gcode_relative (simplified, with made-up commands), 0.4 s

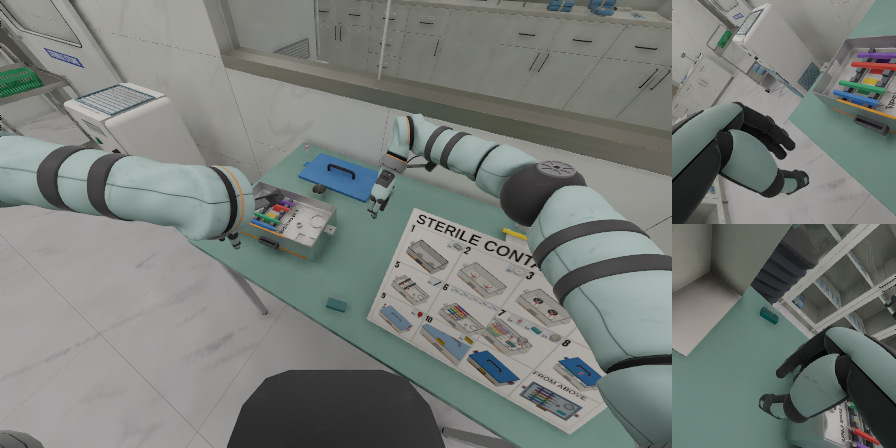R 542 -112 132, -1 0 -100, -77 64 0, 13, tips 13 21 104, 13 57 105, 5 36 62. L 387 205 226, 0 0 -100, -64 -76 0, 24, tips 12 -21 105, 18 -57 105, 4 -57 105. Base. Head 0 44. Camera 142 1 581, 62 0 -78, 0 -100 0

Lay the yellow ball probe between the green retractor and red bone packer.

T1 G91 G1 X0.1 Y-49.0 Z-5.1 A0.2 B0.1 C20.3 S13.1
T2 G91 G1 X-0.4 Y-0.2 Z0.2 A0.0 B0.0 C0.0 S23.1
